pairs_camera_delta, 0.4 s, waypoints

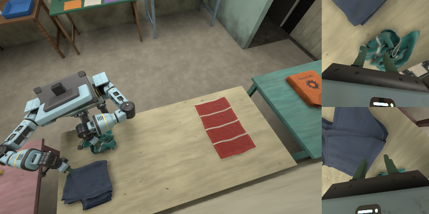R -612 411 1020, 11 56 82, -87 -34 35, 48. L -461 266 1097, 6 58 81, -82 -43 37, 47. Base. Camera 2000, -4 -50 -86

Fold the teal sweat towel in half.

R: position x=+4 y=+10 z=+5 rotation rx=+1.3 ry=-3.4 rz=-3.9 grip=-3 | L: position x=+2 y=-2 z=+13 rotation rx=+3.0 ry=+9.7 rz=+13.2 grip=-3 | base forward=+0 left=+0 turn_left=+0.0
